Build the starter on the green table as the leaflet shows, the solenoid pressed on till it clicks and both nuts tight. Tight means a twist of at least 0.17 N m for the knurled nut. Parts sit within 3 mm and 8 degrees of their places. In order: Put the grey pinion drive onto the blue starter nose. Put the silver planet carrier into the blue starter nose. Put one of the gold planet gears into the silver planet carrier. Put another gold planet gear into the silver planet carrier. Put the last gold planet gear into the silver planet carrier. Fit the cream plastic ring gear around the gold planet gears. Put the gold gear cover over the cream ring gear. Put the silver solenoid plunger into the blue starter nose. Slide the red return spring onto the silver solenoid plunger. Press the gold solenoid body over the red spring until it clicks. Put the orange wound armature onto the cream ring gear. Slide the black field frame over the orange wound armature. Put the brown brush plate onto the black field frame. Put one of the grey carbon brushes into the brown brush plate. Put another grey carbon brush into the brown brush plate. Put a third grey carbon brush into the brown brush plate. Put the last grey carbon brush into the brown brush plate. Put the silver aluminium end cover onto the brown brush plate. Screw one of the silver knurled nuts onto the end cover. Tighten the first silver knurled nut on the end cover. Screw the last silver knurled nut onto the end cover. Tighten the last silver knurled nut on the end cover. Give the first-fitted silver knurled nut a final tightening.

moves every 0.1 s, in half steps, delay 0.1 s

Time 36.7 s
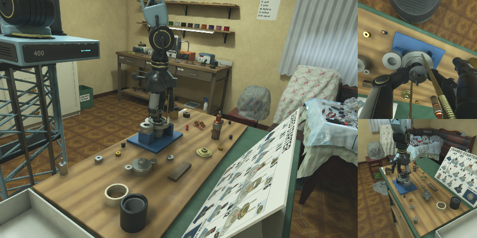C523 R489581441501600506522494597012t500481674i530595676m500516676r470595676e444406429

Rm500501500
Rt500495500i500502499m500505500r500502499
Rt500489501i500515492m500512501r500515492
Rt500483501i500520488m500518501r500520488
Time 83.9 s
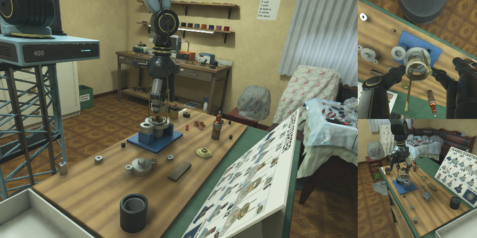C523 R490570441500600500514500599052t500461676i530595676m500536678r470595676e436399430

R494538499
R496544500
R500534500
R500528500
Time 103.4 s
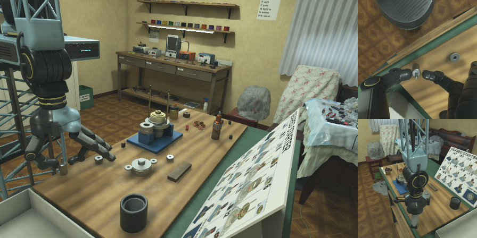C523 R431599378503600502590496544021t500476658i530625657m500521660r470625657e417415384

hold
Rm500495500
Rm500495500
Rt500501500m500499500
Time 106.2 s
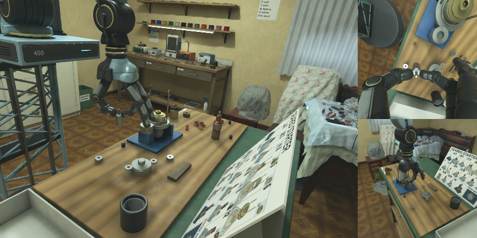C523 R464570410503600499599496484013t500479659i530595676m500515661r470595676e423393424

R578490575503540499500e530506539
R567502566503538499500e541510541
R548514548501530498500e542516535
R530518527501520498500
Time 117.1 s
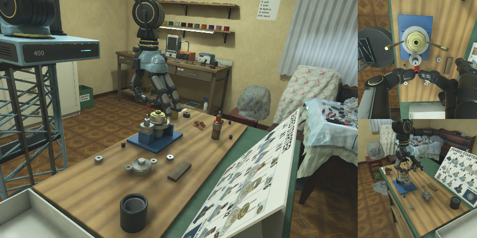C523 R482566427504600498586496449006t500483658i530600674m500512660r470601673e430392440

R500502500
hold
hold
hold
R497516498
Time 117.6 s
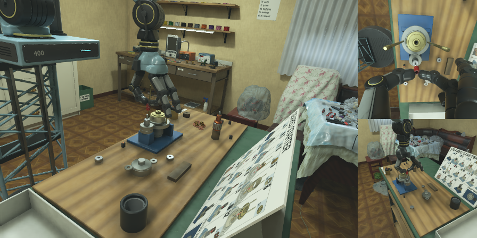C523 R482566426503600498586496449006t500483658i530600674m500512660r470601673e430393439

R495530497
R497536498
R500530500
R499524502
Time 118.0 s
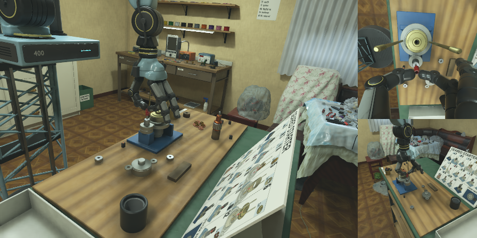C523 R482572426503600498586496449006t500483658i530600674m500512660r470601673e434395438

R500518500
R500512500
R500506500
R500504500
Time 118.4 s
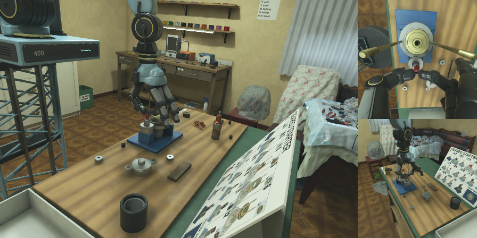C523 R482575426503600498586496449006t500483658i530600674m500512660r470601673e438398438

hold
R498502499
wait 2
Rt500502499r500499501
Rt500501500m500499500r500499500
Rt500499500m500501500r500500499
Rr500501500
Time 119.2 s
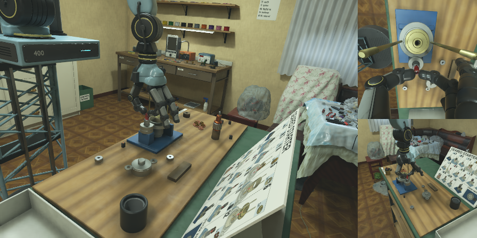C523 R482575426503600498586496449006t500483658i530600674m500513660r470599673e438398438

Rt500498500m500501500r500501500
Rt500498500m500502500
Rt500496500m500504500
Rt500493500i500508495m500508500r500508496
Rt500491500i500516490m500510500r500515491
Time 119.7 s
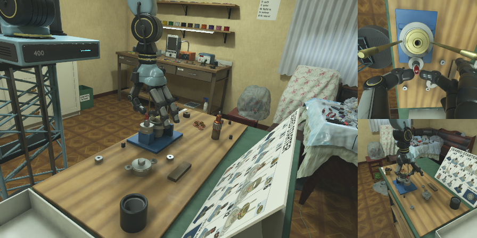C523 R482576426503600498586496449012t500480658i530600674m500516660r470601673e438398438

Rt500489500i500516490m500512500r500518488
Rt500488500i500515489m500512500r500514489
Rt500488503i500510492m500512502r500510492
Ri500507494m500509503r500506495
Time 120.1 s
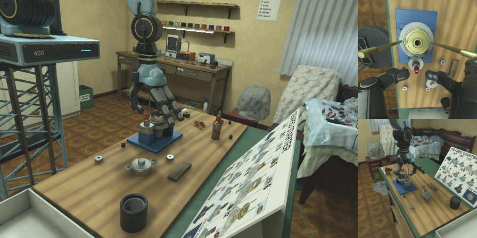C523 R482575426503600498586496449038t500469658i530619662m500529660r470619661e438398438

Rt500495502m500505502
Ri500502498
Rr500501499
hold
hold
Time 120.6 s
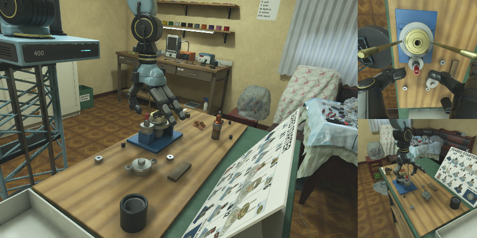C523 R482575426503600498586496449051t500462660i530624657m500536662r470624657e438398438

R500496500
R500476500
R500450500
R501416503e425450508
R503394514
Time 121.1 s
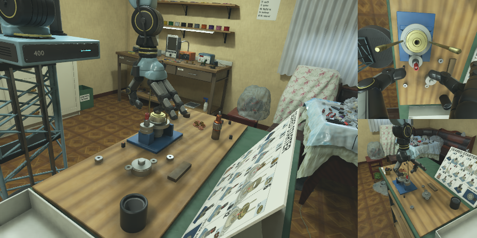C523 R482569426504600498586496449051t500462660i530624657m500536662r470624657e434395439

R514398546
R527422586502498501500
R539460614
R543490626
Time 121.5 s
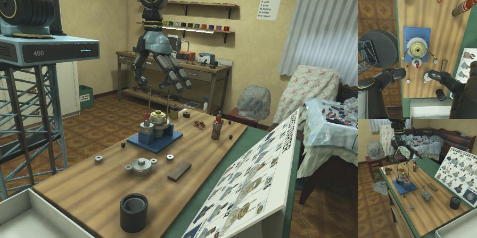C523 R485550438504600498586496449051t500462660i530624657m500536662r470624657e419385446

R542514628501498503500
R542526628
R541538625502498501500
R539548621
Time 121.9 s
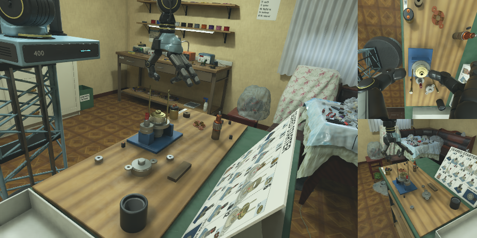C523 R494553464502600498587497450051t500462660i530624657m500536662r470624657e426388457

R538558616503498499500
R536568610
R532578601
R530586590501498498500
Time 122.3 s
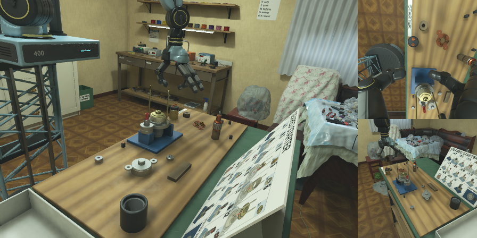C523 R502566487502600498587498451051t500462660i530624657m500536662r470624657e440397470

R523584567
R512574542
R505552519
R503532507
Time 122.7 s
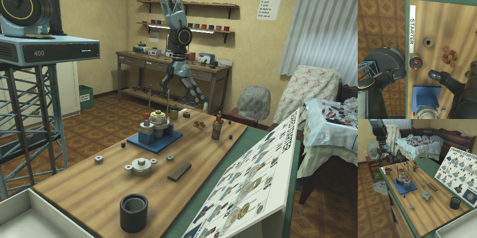C523 R506582500502600498587498451051t500462660i530624657m500536662r470624657e453409482

R502518501
R500510500
R498506499
hold
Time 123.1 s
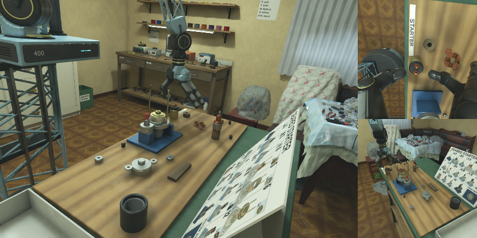C523 R506586500502600499587497451051t500462660i530624657m500536662r470624657e456413484

hold
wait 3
R499514495502504501500
R496530491502508501500
R498542492
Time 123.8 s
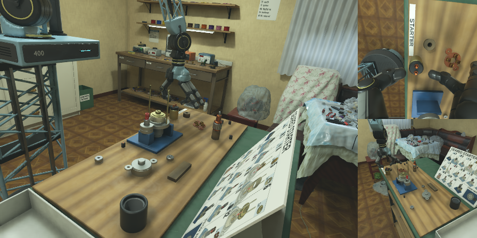C523 R506587500502600499587497451051t500462660i530624657m500536662r470624657e457413483

R499542497
R499534502
R500522500
R500512500
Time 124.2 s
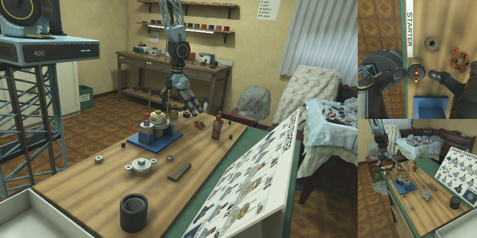C523 R505595499502600499586498448051t500462660i530624657m500536662r470624657e462419485

R498508499
R500504500
hold
hold
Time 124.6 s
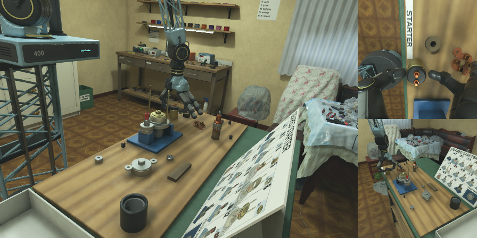C523 R505597499502600499586498448051t500462660i530624657m500536662r470624657e463421485

hold
Rt500504498m500497498
Rt500505498m500495498
Rt500505498
Rm500497499
Rt500497501m500495500
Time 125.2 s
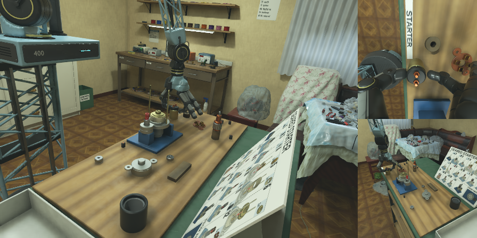C523 R505597499502600499586498448044t500465659i530624657m500532660r470624657e463421485

Rm500495500
Rt500497501m500495500
Rm500495500
Rt500502499i500500501m500497499r500499501
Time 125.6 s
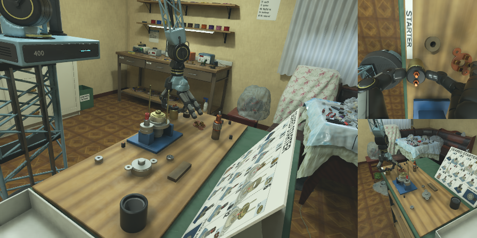C523 R506597499502600499586498448041t500463659i530624657m500527660r470624657e463421485

Rt500506498i500495504m500491496r500495504
Rt500512496i500493506m500484492r500493506
Rt500514494i500490508m500480489r500492506
Rt500513495i500494505r500492506
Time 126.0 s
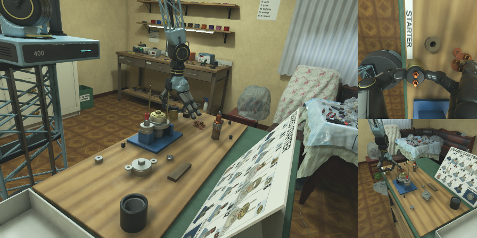C523 R505597499502600499586498448036t500466658i530614666m500525659r470618662e463421485

Rt500515493i500496503m500478489r500492506
Rt500515494i500498501r500492505
Ri500497502r500492505
Rr500492505
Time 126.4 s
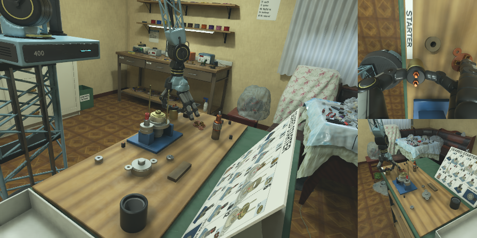C523 R505597499502600499586498448035t500466658i530609669m500525659r470610668e463421485

Ri500496503r500492505
Ri500497502r500492505
R498496499i500499500r500491504
hold
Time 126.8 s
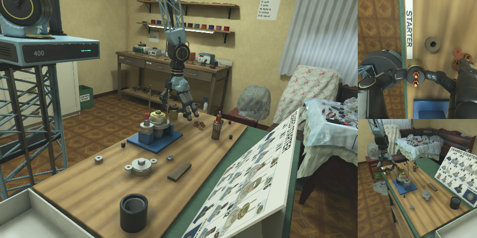C523 R505597499502600499586498448035t500466658i530606672m500525659r470599674e463421485

Ri500499500r500496502
Ri500495503
hold
R500494500i500495503
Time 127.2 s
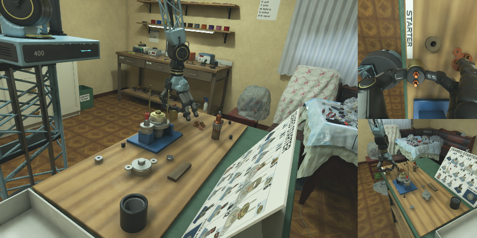C523 R505597499502600499586498448035t500466658i530604672m500525659r470595676e463420485

R500478500
R499456497
R495428485
R490406470e446432458
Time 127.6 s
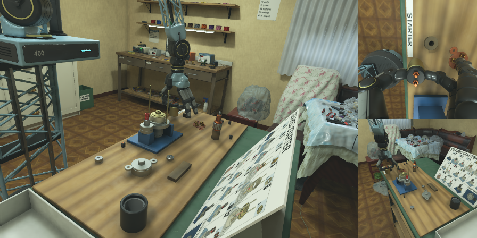C523 R505592499502600499586498448035t500466658i530600674m500525659r470595676e460417484

R483390447499500502500e432422443
R478386428e422420432
R472390415e415424428
R471394408e412430429
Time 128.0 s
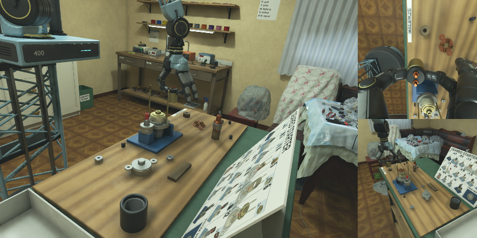C523 R502570488502600499586497449035t500466658i530600674m500524659r470595676e447402474

R468402402
R467408396
R464416390
R464422385499500502500
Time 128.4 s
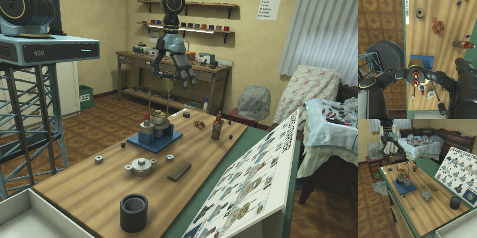C523 R495550468502600499586497449035t500466658i530600674m500524659r470595676e428389461

R461434379
R460448376
R460478373
R462508377
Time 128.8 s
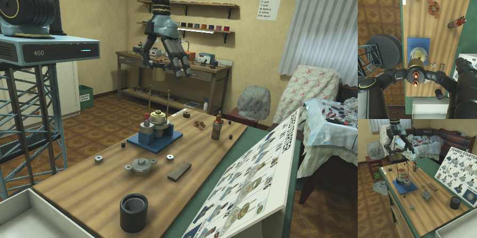C523 R487538443503600499586497449035t500466658i530600674m500524659r470595676e412381452

R471544408499500502500
R485564444
R493560477
R498540492
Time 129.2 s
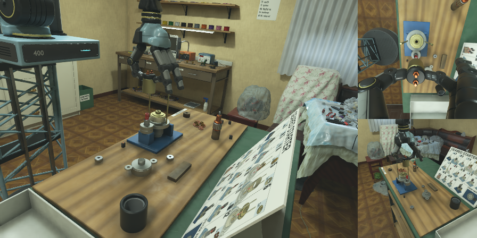C523 R482548427502600499586498449035t500466658i530600675m500524659r470595676e414384444

R497520501
R497510501
hold
hold
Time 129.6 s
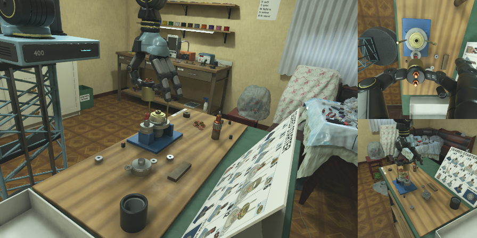C523 R482552426502600499586498449035t500466658i530600675m500524659r470595676e419386442

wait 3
R500498500
hold
R500500500
hold
hold
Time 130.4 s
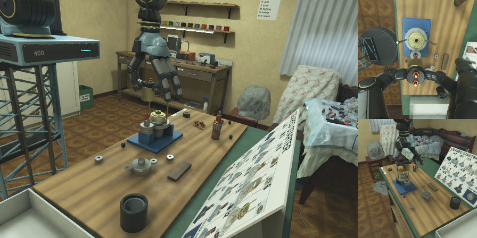C523 R482553426502600499586498449035t500466658i530600675m500524659r470595676e419386442

hold
R499518502500498500500
R499540502
R500556500500498500500
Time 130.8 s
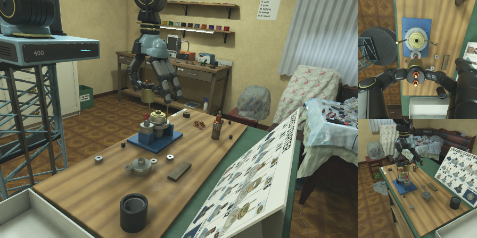C523 R482555426502600499586498450035t500466658i530600675m500524659r470595676e420387442

R500554500
R499546502
R500536500
R500530500
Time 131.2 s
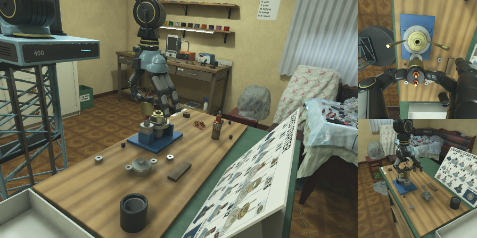C523 R482566426502600499587498450035t500466658i530600675m500524659r470595676e430392439

R500528500
R500530500
R500530500
R500526500t500515493m500478490
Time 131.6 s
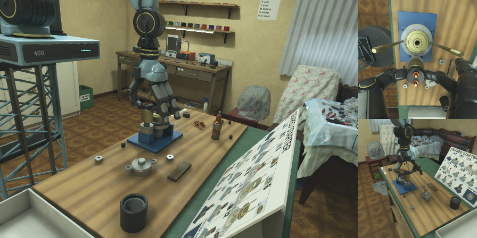C523 R482573426502600499587498450035t500466658i530600675m500524659r470595676e436396438

R498522499
R498514499
R500510500
hold
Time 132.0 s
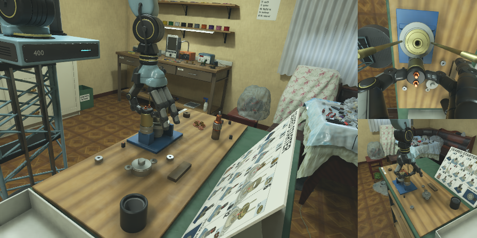C523 R482576426502600499587498450035t500467657i530600675m500525659r470595676e439399437

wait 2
R500502500
R499498502
R499496502
R500494500
hold
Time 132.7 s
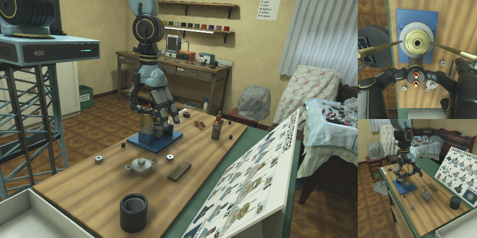C523 R482576426502600499587498450035t500467658i530600675m500525660r470595676e439399437

hold
Rt500511496m500483493
Rt500504499m500494498
Rt500499500m500499500
R499498502m500500499
Rt500499499m500500499
Rm500500499
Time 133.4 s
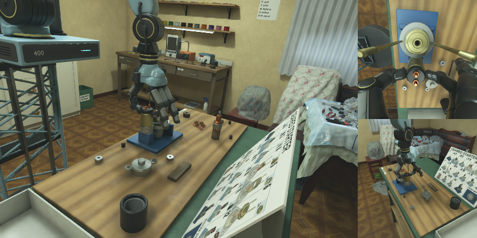C523 R482575426502600499587498450039t500464658i530600675m500526661r470595676e438399437

Rt500497499m500502499
Rt500494503i500508495m500508500r500510495
Rt500495504i500514491m500510501r500517491
Rt500499502i500515490r500519489
Ri500514490m500503501r500516489
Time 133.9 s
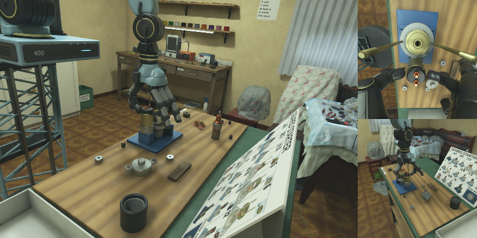C523 R482575426502600499587498450052t500459661i530609669m500535661r470607670e438399437

Rt500503499i500512491r500511491
Rt500502499i500509493r500510492
Rm500499500
R500496500i500502498
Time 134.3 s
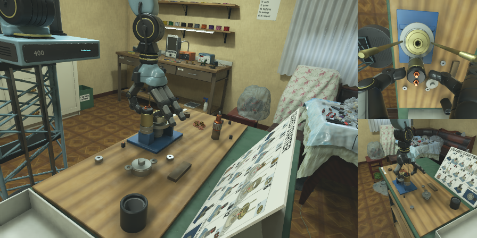C523 R482575426502600499587498450051t500462660i530624658m500536661r470622659e438399437

R500476500r500501499
R502448501500498500500i500502498
R513414506500488500500
R532396512500478500500r500502498
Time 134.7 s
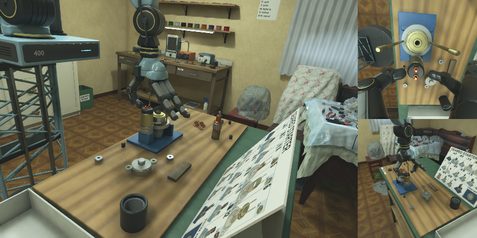C523 R482568426502600499587498451050t500462659i530622659m500536661r470623659e434395438

R568406527500466500500
R596430542499456502500
R619458551501452503500i500503497
R627478553502452501500
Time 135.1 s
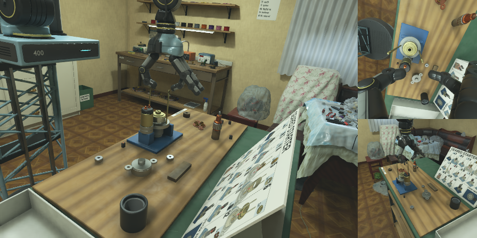C523 R500550434502600499598498479050t500462659i530622659m500536661r470623659e427390442

R628496551500454500500
R627510553500454500500e577556488
R628526556501454498500e584566485
R623540551501456498500e589574488
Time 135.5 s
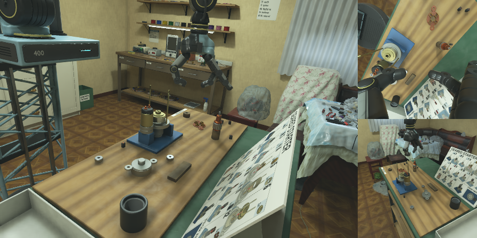C523 R523551444501600500600499509050t500462659i530622659m500536661r470623659e438398440

R615556546499456497500
R604570544499458497500
R580576534500464496500
R552572522502472497500
